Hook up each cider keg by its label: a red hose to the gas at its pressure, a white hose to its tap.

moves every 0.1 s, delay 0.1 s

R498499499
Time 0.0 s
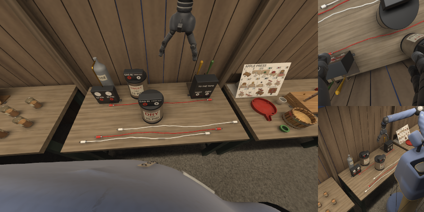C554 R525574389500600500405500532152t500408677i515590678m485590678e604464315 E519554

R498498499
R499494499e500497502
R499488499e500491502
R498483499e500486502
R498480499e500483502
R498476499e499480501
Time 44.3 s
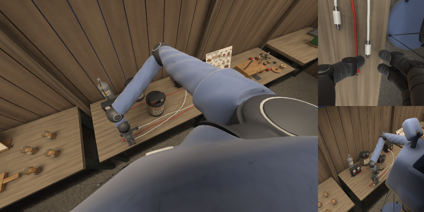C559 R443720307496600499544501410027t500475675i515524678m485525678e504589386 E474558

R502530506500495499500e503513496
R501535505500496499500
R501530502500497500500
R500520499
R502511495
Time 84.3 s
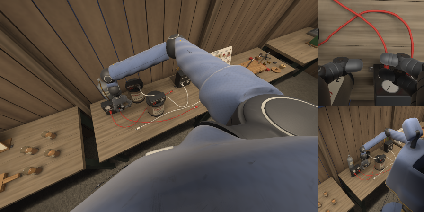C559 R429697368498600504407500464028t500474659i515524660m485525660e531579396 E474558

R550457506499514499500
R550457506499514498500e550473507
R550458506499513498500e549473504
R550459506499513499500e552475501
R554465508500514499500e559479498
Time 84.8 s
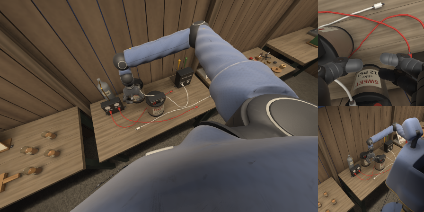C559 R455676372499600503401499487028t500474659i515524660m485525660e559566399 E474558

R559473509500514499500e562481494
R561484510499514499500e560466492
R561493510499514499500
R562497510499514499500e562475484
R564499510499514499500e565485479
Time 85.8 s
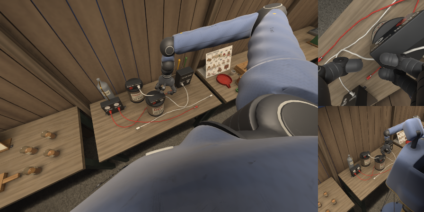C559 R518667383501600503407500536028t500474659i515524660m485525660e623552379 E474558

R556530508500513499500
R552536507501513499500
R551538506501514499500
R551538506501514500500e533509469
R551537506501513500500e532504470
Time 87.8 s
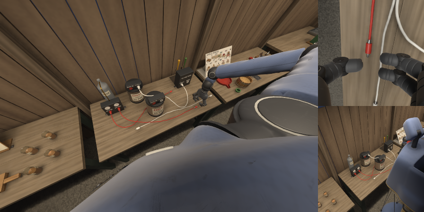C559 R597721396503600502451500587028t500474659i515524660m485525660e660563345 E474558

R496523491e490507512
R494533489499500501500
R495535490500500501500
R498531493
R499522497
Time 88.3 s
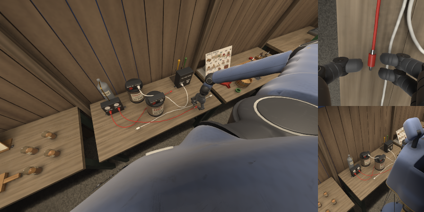C559 R595736392502600500451501587028t500474659i515524660m485525660e654569351 E474558

R499514498
R501507496
R503502493
R505500490
R505500489
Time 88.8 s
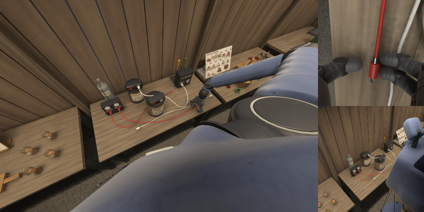C559 R596742390501600501451500587028t500474659i515524660m485525660e653571351 E474558

R503502492
R501504496
R500504499
hold
hold
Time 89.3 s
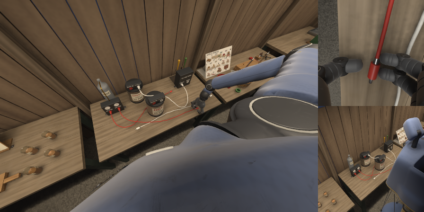C559 R597743388501600501451500587027t500474658i515524659m485524659e654571351 E474558

R500501499t500505498i500496499m500496499
R500500499t500513494i500490496m500490496
Rt500520490i500484493m500483493
Rt500519489i500483492m500483492
R499497499500500500500t500515493i500485494m500485494
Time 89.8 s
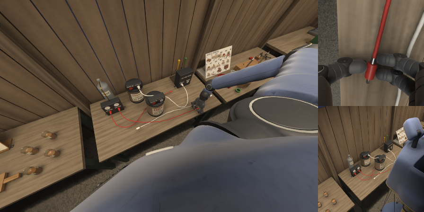C559 R597744388501600501451500587011t500484654i515517657m485517657e654571350 E474558

Rt500516492
Ri500485494m500484494
Rt500518490i500484493m500483492
Ri500483492m500482492
Rt500519489m500482491
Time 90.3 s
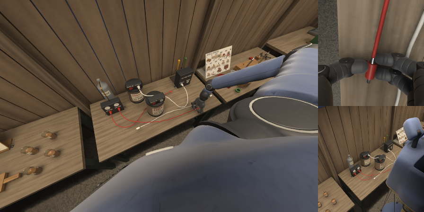C559 R597743388501600500451500587009t500485655i515516658m485516658e654571351 E474558

R500498498
R499489498
R497477498500499500500i500482490m500481490
R489463496500494500500e509483493
R479455491500488500500
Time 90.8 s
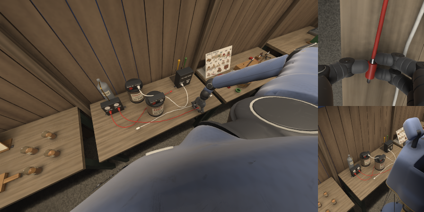C559 R596737387501600501450500587008t500485656i515515659m485516659e657567348 E474558

R462458486500481500500
R450467480499476500500
R443472479499473500500
R442473479499472500500
R442473479499472500500e476503526
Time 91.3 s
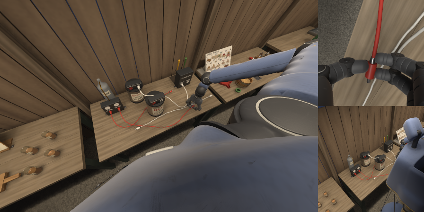C559 R573719379500600501421500561008t500485656i515515659m485516659e653566352 E474558

R443473478499472500500e473501529
R443473478500473500500e470501530
R444474478500475500500e466502531
R443473478499476500500e461502533
R443473479499477500500e457501534
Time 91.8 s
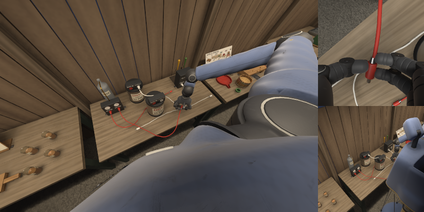C559 R547707369500600501402500520008t500485656i515515659m485516659e640566365 E474558

R443473479499477500500e451501534
R443473479499477500500e447498534
R443473478499477500500
R444474479499478500500
R446478483499478500500
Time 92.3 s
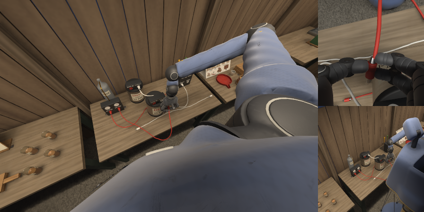C559 R514691357500600500403500474008t500485656i515515659m485516659e606566387 E474558

R449482489500480500500e444495522
R464493500500488500500e465497513
R480503508e485499505
R493505508e499501500
R499501503e505502498
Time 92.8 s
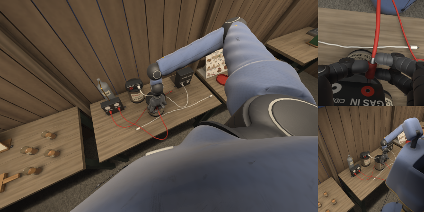C559 R496687356501600499412500452008t500485656i515515659m485516659e589564394 E474558

hold
hold
hold
hold
R498498502500497500500
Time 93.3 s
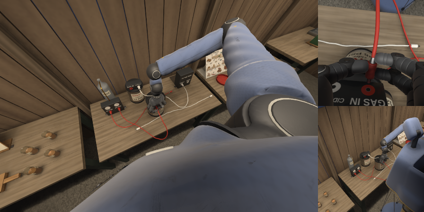C559 R496688357500600499412500453008t500485656i515515659m485516659e588565394 E474558

R497498505499494500500
R497498506499495500500
R497499506500497500500
R496499506
R496498505
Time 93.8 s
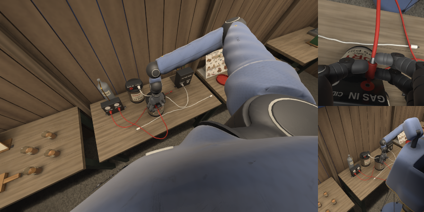C559 R494688360500600499415500447008t500485656i515515659m485516659e588564394 E474558

R496498504
R496499505
R493499511
R491498515
R494498508
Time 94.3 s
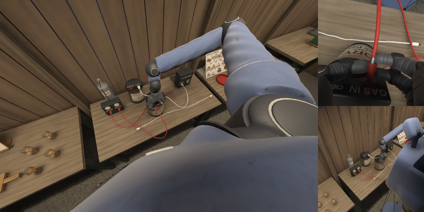C559 R493688363500600499415500447008t500485656i515515659m485516659e587564394 E474558

R499498499
R501499498t500520487m500480489
hold
R501498499
hold
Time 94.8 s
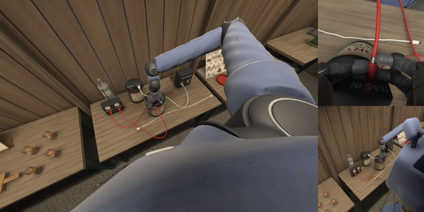C559 R492688364500600499415500447008t500486656i515516659m485517660e588564394 E474558

Rt500519488i500481490
R500499499t500513492i500487493m500486492
R500499499t500500499i500499498m500498498
R501499499t500490502i500508500m500506500
Rt500488503i500509501m500508500
Rt500488503i500509501m500507500
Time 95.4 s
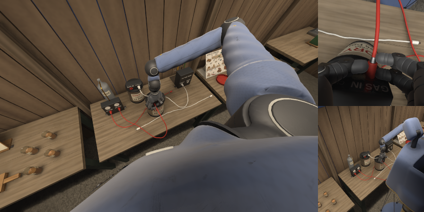C559 R492688364500600499415500447016t500481657i515519659m485520660e588564394 E474558

Rt500495501i500504501
Rt500499500i500501500m500501500
R499497497t500501499i500499500
R501489495m500499500e501490500
R503479492t500501500e502478501
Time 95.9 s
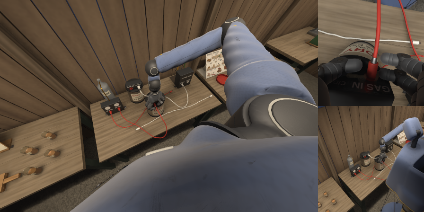C559 R493688363500600499415500447029t500473659i515525660m485525660e588564394 E474558

R508466487e509472499
R516459485500502499500
R533473497500508499500e538477488
R548495512500513500500e559488479
R556510520500516500500
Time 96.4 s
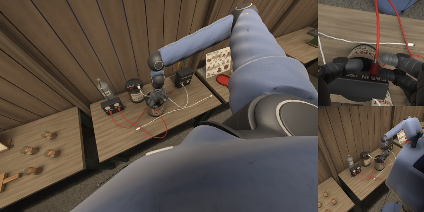C559 R501673360500600500413500451028t500474659i515524660m485524660e595551393 E474558

R556515522500516500500
R550514521500515499500e557507469
R547513519501514499500
R546513521501514499500
R548516523501514500500
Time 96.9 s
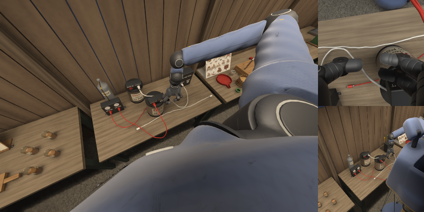C559 R530681372500600499402500479028t500474659i515524660m485524660e631555374 E474558

R551516528501515500500
R553517529501516500500
R552517528501516500500
R552516526502516500500
R553516525502516499500
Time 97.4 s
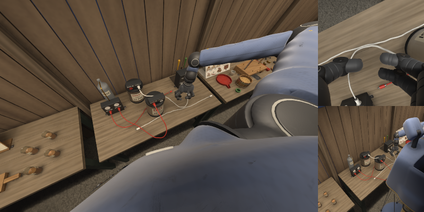C559 R557691388500600500400500507028t500474659i515524660m485524660e651557356 E474558

R553515525501516499500e522498476
R552516525501516499500
R553516525501516499500
R553516524501515499500
R553515525502515500500
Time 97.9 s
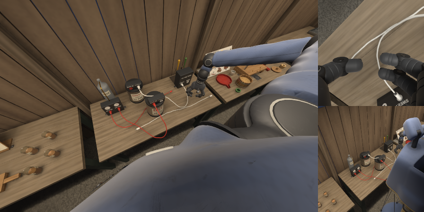C559 R583699401501600500406501533028t500474659i515524660m485524660e658557347 E474558

R554515526502516500500
R553515525501516499500
R553516525501516499500
R553516525501516499500e498502503
R553516525501515499500e495502506
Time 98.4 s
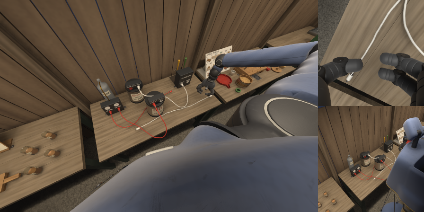C559 R614709416501600501421501561028t500474659i515524660m485524660e662558342 E474558

R553515526502515499500e493505510
R552515524502515499500
R548513522502514499500
R539510517501512499500
R526507512501508499500
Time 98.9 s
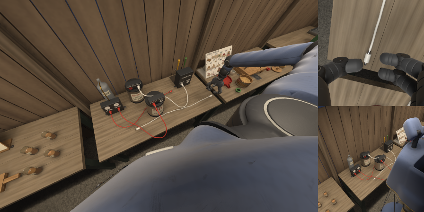C559 R641718429502600501440500580027t500474659i515524660m485524660e658560346 E474558

R513503507501505499500
hold
R500498499
hold
hold
